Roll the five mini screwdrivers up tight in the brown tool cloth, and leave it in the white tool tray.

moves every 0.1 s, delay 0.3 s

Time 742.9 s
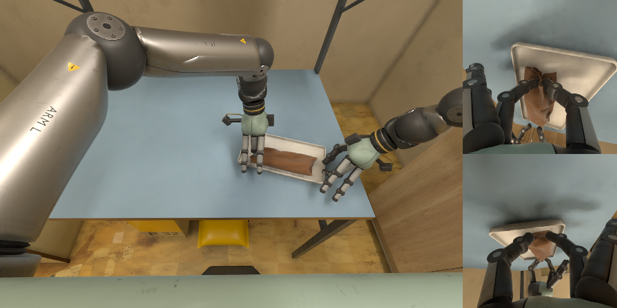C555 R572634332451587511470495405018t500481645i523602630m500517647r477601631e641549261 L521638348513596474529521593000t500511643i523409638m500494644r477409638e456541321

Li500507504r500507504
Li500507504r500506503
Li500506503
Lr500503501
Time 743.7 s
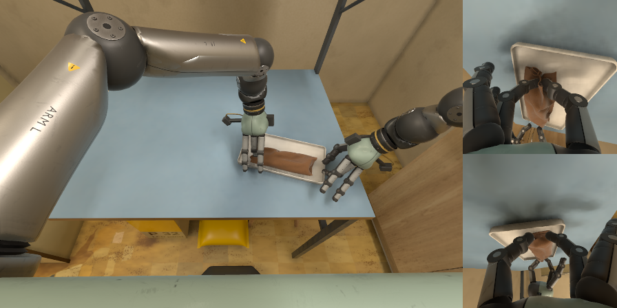C555 R572634332451587511470495405018t500481645i523602630m500517647r477601631e641549261 L520637348513596474529521593000t500511643i523421645m500494644r477422645e456541321

L499495498
L499495499
hold
hold
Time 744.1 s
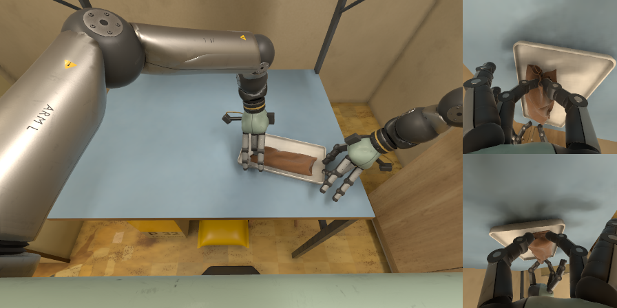C555 R572634332451587511470495405018t500481645i523602630m500517647r477601631e641549261 L521636348513596474529521593000t500511643i523422645m500494644r477423645e455540321

R496499500499500500500m500501500
R493500500498500500500t500496500m500505500
R492500500498500499500t500492500m500508500
R492500500498500499500t500489500m500511500
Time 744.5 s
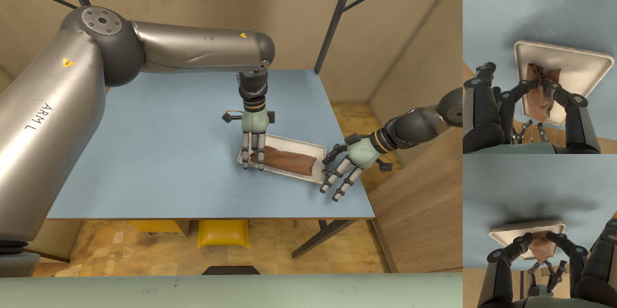C555 R572634332451587510470494405018t500481645i523602630m500517647r477601631e641549261 L521635348513596474529521593000t500511643i523422645m500494644r477422645e455539321

R492500500498500499500t500488500m500512500
R493500500498500499500t500488500m500511500
hold
R498499499
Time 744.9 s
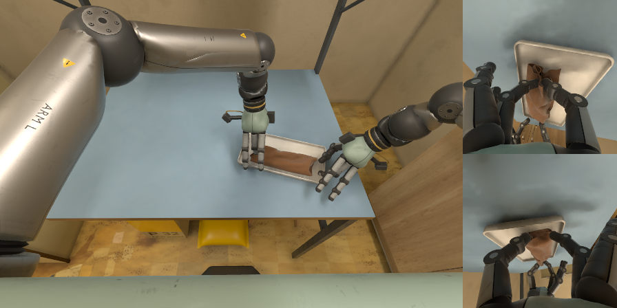C555 R569635333452587508470492405031t500475645i523602630m500524647r477601631e639548265 L521635348513596474529521593000t500511643i523422645m500494644r477423645e455539321

Rm500502500
hold
Rt500502500m500498500r500502498
R496496500499499497500t500505500m500494500
R494493500499499493500t500509500m500491500e494490515
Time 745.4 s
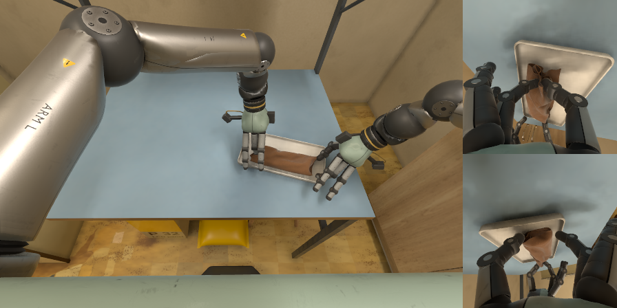C555 R567635333452588506470490405053t500464645i523602630m500534647r477601631e638548267 L521635348513596474529521593000t500511643i523422645m500494644r477422645e455539321

R493492500500499491500t500511500m500489500
R493494500501499491500t500512500m500488500
R493496499500499491500t500512500m500489500
R493496500500499491500t500504499m500494498r500502498
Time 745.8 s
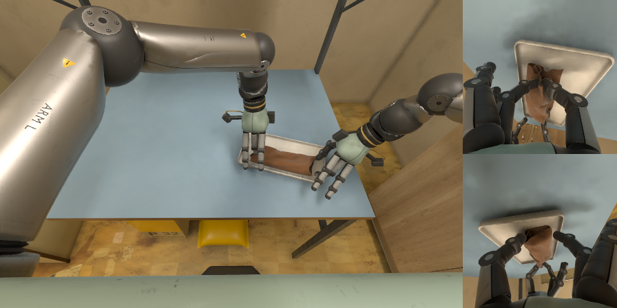C555 R566634333458591505470491405042t500469645i523602630m500528647r477600632e637546270 L521635348513596474529521593000t500511643i523422645m500494644r477423645e455539321

R493497501500500492500t500512496i500498502m500481493r500500499
R492498500500500492500t500501500i500500499m500498500r500503497
R492499500500500492500t500501500m500499500
R492500500500500492500t500509498i500499501m500490497r500502498
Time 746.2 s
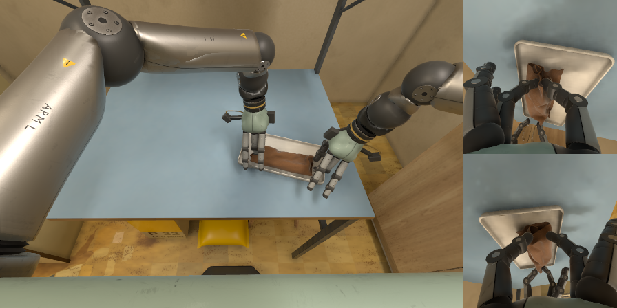C555 R564632334470595505471496405020t500479644i523602630m500517646r477600632e634542277 L521635348513596474529521593000t500511643i523422645m500494644r477422645e455539321

R492501500499500492500t500498501i500503497m500504501r500504496
R493501501500499493500t500500501m500500501
R495500500500499496500m500509503r500504496
Ri500503498
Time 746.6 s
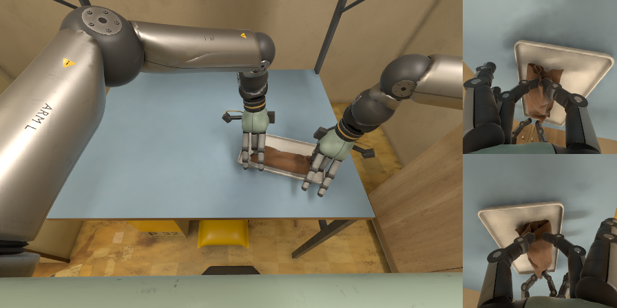C555 R561632334481598504470499405006t500485643i523599633m500508644r477598633e629539284 L521635348513596474529521593000t500511643i523422645m500494644r477423645e455539321

Rm500504501
Ri500504496
R500499499i500502498
R502500498501501502500r500504497
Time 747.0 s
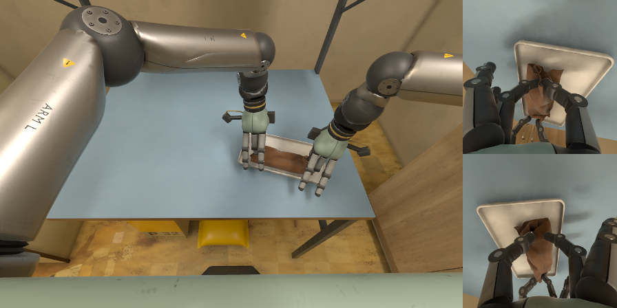C555 R560633334486599504471500404014t500483644i523600632m500515646r477597634e625538289 L521635348513596474529521593000t500511643i523422645m500494644r477422645e456539321

R504500497502501505500
R506500496502501506500
R506500496502500506500r500504496
R506500497503500507500r500504497
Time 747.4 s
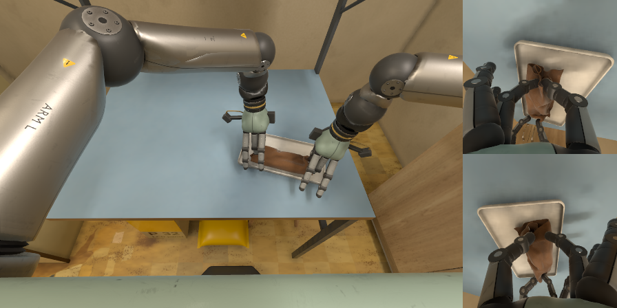C555 R560633334484599505470500405015t500482645i523603629m500516646r477598634e626538288 L521635348513596474529521593000t500511643i523422645m500494644r477423645e456539321

R506500497503500508500
R506501496503500509500
R505501497503500509500
R503500498
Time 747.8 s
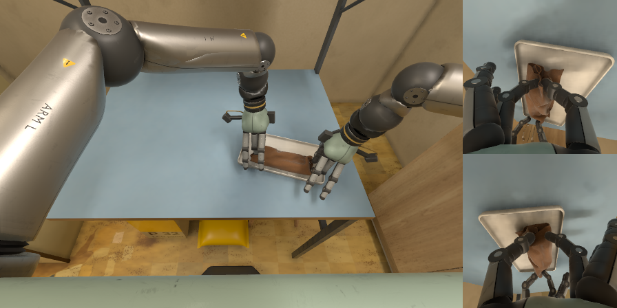C555 R563633333474596509470500405015t500482645i523603629m500516646r477600631e632542279 L521635348513596474529521593000t500511643i523422645m500494644r477423645e455539321

R501499499500500502500
hold
hold
R500499499501500501500t500498500m500502500
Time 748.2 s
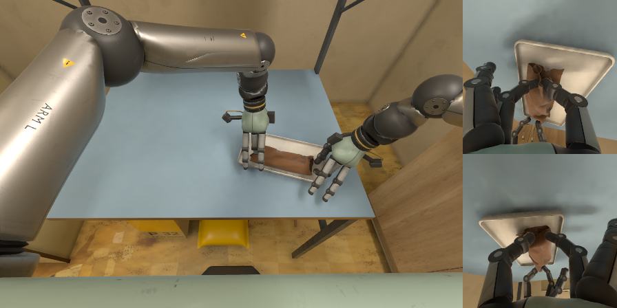C555 R565634333465593511470500405015t500482645i523603629m500516646r477603629e637545271 L521635348513596474529521593000t500511643i523422645m500494644r477422645e455539321

R501500499501500502500t500494500m500506500
R501500499501500503500t500491500m500509500
R501500499501500503500t500490500m500510500
R502500500501500502500
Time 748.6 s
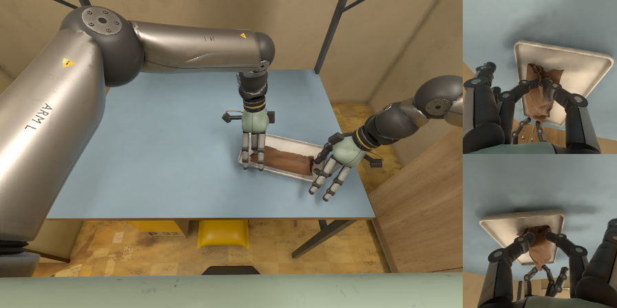C555 R565634333463592512470500405017t500482645i523603629m500516646r477603629e637546269 L521635348513596474529521593000t500511643i523422645m500494644r477423645e455539321

R502500500501500502500
R501500500501500503500
R501500500501500503500
hold
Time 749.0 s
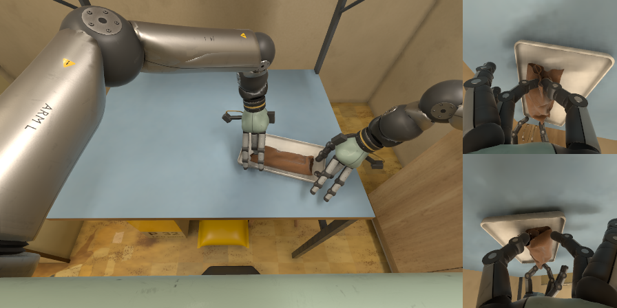C555 R566634333460591513470500405036t500473645i523603629m500526646r477603629e638547267 L521635348513596474529521593000t500511643i523422645m500494644r477422645e455539321

hold
hold
Rt500503500m500497500
Rt500506500m500494500
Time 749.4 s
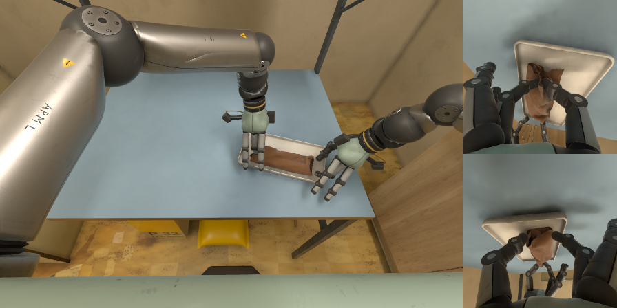C555 R567635333457589514470500405038t500471645i523603629m500527646r477603629e639548265 L521635348513596474529521593000t500511643i523422645m500494644r477422645e455539321

Rt500510500m500490500
Rt500503499m500496499
Rt500511497i500496504m500483495r500496504
Rt500501500i500500501m500499500r500499500
Rt500503501m500498501r500500499
Rt500499501m500501501r500502498
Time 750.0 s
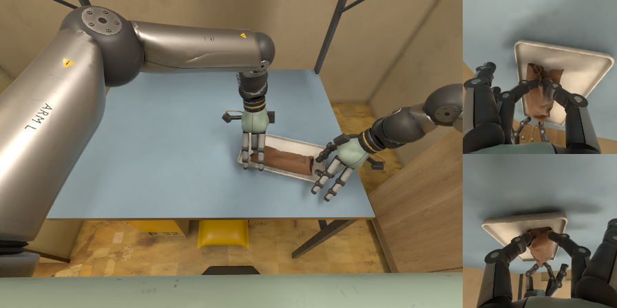C555 R567635333457589514470500405026t500477645i523603629m500521646r477603629e639548265 L521635348513596474529521593000t500511643i523422645m500494644r477423645e455539321

Rt500510497i500499501m500484494r500498502
Rt500500501i500501499m500501501r500501500
Rt500503500m500498500
Rt500497502i500502498m500509504
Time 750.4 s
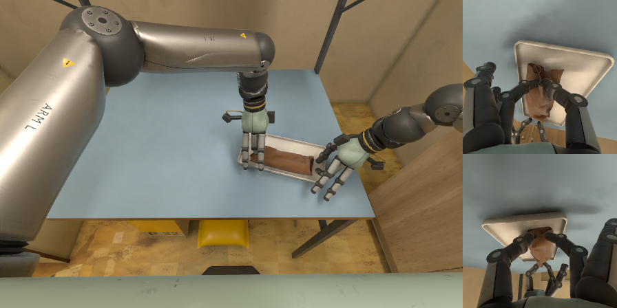C555 R567635333457589514470500405017t500481644i523601630m500516646r477602629e639548265 L521635348513596474529521593000t500511643i523422645m500494644r477422645e455539321

hold
hold
R498497499499500498500
R496495499497502494500i500503497
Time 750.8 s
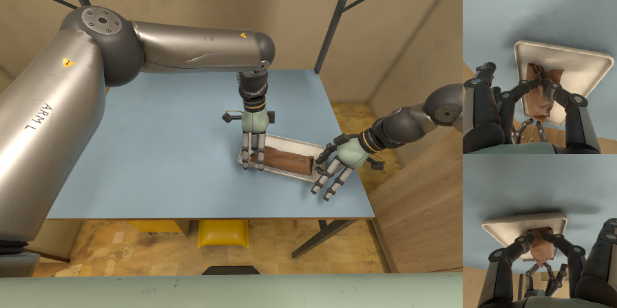C555 R567635333457589514470500405011t500484644i523601631m500512645r477603629e639548265 L521635348513596474529521593000t500511643i523422645m500494644r477423645e455539321

R494494499496503491500e489488523
R493494499496503489500
R493495500496502490500
R493497500496502491500
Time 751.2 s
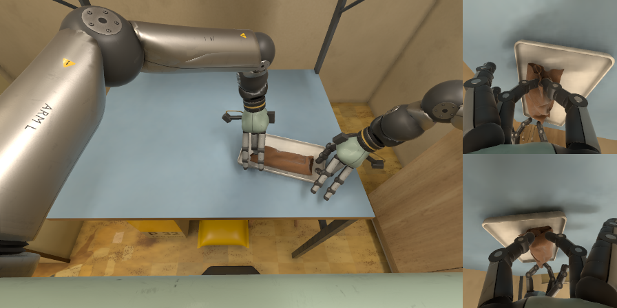C555 R566634333460591512469499405016t500482645i523601631m500516647r477603629e638547267 L521635348513596474529521593000t500511643i523422645m500494644r477423645e455539321

R493498500496503492500
R492499501496503492500
R492500501497502493500
R492501501497502493500
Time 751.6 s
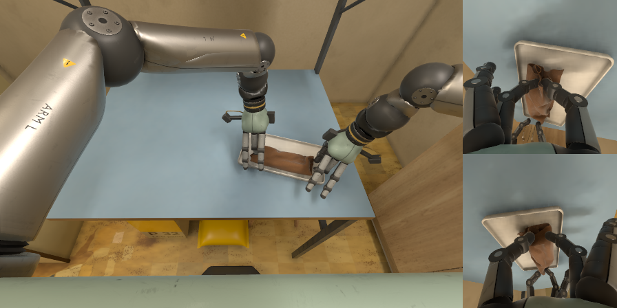C555 R564633333474596508465498406016t500482645i523601631m500516647r477603629e633541278 L521635348513596474529521593000t500511643i523422645m500494644r477423645e456539321

R494502501497502494500
R495503500498501496500
R497504499498500497500
R498504499
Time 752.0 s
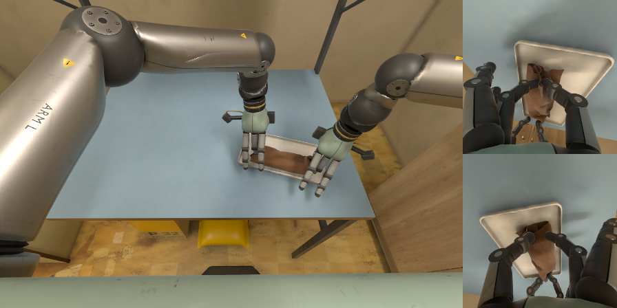C555 R561633334485599503461497408016t500482645i523601631m500516647r477603629e626538287 L521635348513596474529521593000t500511643i523422645m500494644r477423645e456539321

R498504499500500498500
R498503499500500499500
R498503499
R499503500
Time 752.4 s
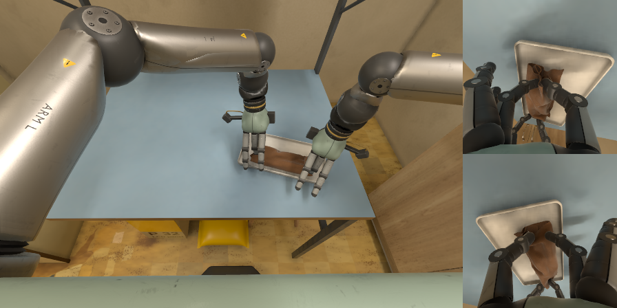C555 R560635334490599500460496408016t500482645i523601631m500516647r477603629e623538292 L521635348513596474529521593000t500511643i523422645m500494644r477423645e456539321

R499503500
R499501499
hold
hold
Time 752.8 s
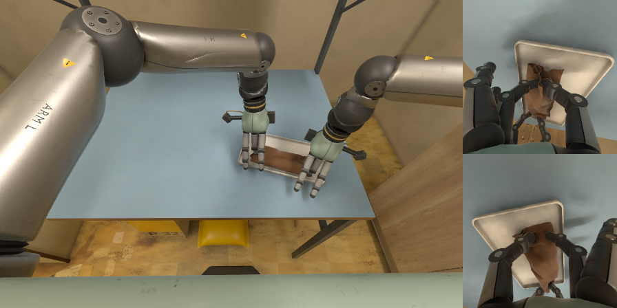C555 R560637334490600500460496408016t500482645i523601631m500516647r477603629e622539293 L521635348513596474529521593000t500511643i523422645m500494644r477422645e456539321

hold
hold
hold
hold
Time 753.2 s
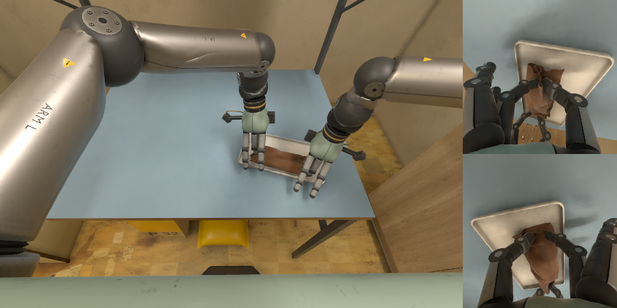C555 R560637334490600500460496408016t500482645i523601631m500516647r477603629e622539293 L521635348513596474529521593000t500511643i523422645m500494644r477423645e456539321

hold
hold
hold
hold
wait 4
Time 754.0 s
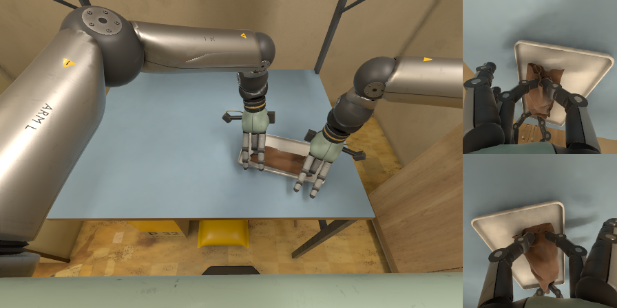C555 R560637334490600500460496408016t500482645i523601631m500516647r477603629e622539293 L521635348513596474529521593000t500511643i523422645m500494644r477423645e456539321

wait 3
R499501499
R498504499t500500499
R498505499
R498504500
R499503499
R499502499t500499501
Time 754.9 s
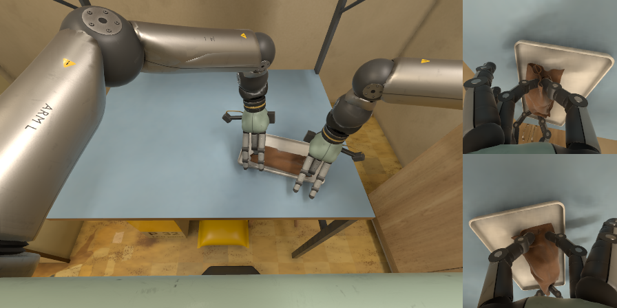C555 R560638334490600500460496408016t500483645i523601631m500516647r477603629e622540294 L521635348513596474529521593000t500511643i523422645m500494644r477423645e456539321

Rt500498501i500502498m500499500
R499501499t500502500i500501499m500494498r500499501
Rt500505498i500497502m500490496r500496504
Ri500494505m500490496r500492506
Rt500504499i500493505m500494498r500492506
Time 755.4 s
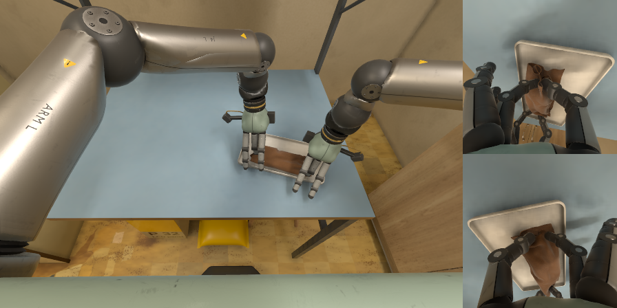C555 R559639335490600500460496408015t500483644i523601631m500515646r477603629e621540294 L521635348513596474529521593000t500511643i523422645m500494644r477423645e456539321

Rt500501500i500496503m500499500r500494505
Rt500500501m500501501r500493504
Rt500506498i500503498m500492497r500494504
Rt500515494m500479489r500497502
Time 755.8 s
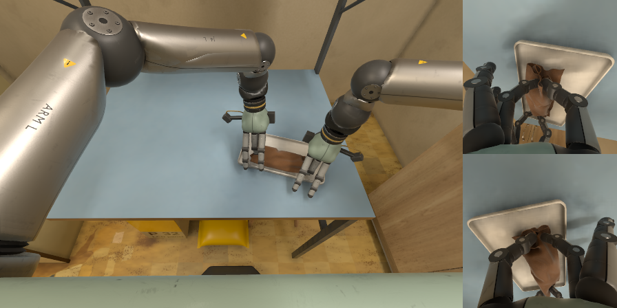C555 R559639335490600500460496408005t500486643i523594637m500508643r477596635e621540294 L521635348513596474529521593000t500511643i523422645m500494644r477423645e456539321

R500501498t500522489i500502498m500469481r500494503
Rt500521489i500499501m500471481r500494504
Rt500521489
R499501499i500495503r500494503
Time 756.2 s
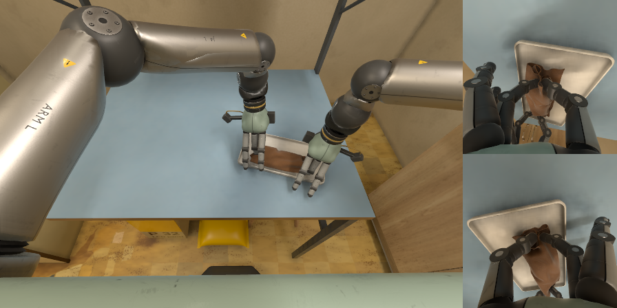C555 R559639335490600500460496408000t500488643i523592638m500506643r477589639e621540294 L521635348513596474529521593000t500511643i523422645m500494644r477423645e456539321

Ri500496502r500497502
Rr500498501
Ri500496502r500498501
Ri500494503r500499500
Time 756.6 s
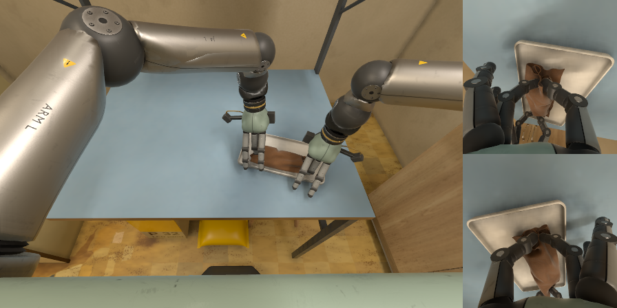C555 R559639335490600500460497408000t500489643i523591638m500506643r477584642e621540294 L521635348513596474529521593000t500511643i523422645m500494644r477422645e456539321

Ri500494503r500499500
R499498499i500495503r500499500
R499496499i500496502r500498501
R499495499i500496501r500498501
R499494498i500498500
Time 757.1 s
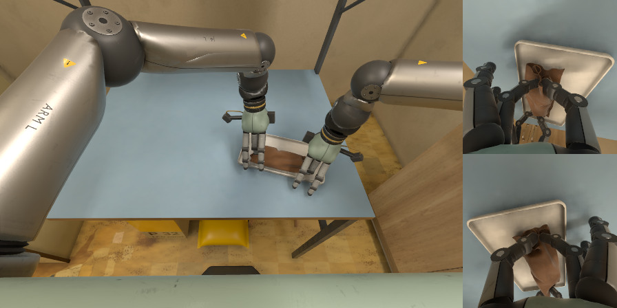C555 R559639335490600500460497408000t500489642i523583643m500506643r477580644e621540294 L521635348513596474529521593000t500511643i523422645m500494644r477423645e456539321

R499493498i500499500
R499492499
hold
R500497499m500472482
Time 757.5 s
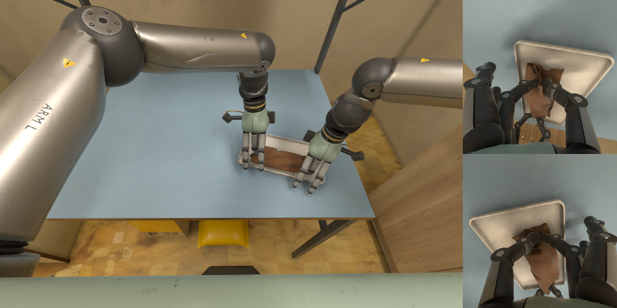C555 R559638334490600500460496408000t500489643i523578645m500506643r477578645e621539293 L521635348513596474529521593000t500511643i523422645m500494644r477422645e456539321

Rt500517492m500476486
R499499499t500514493i500502499m500480489r500502499
Rt500513494i500504498m500480490r500503498
Rt500510496i500505498m500485493r500505497
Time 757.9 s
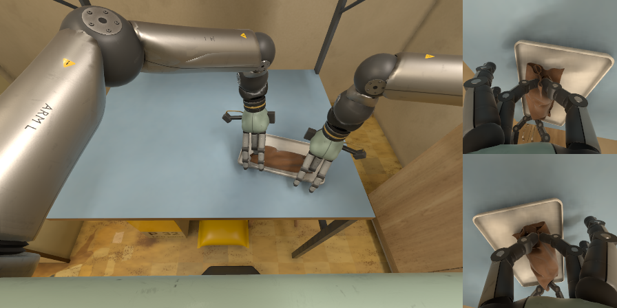C555 R559636334490600500460496408000t500489642i523578645m500506643r477578645e622539293 L521635348513596474529521593000t500511643i523422645m500494644r477423645e456539321

Rt500506498i500506497m500490496r500506497
Rt500503499i500507496m500496499r500508496
Rt500503499i500508496m500497499r500508496
Rt500504499i500507496m500495498r500507496
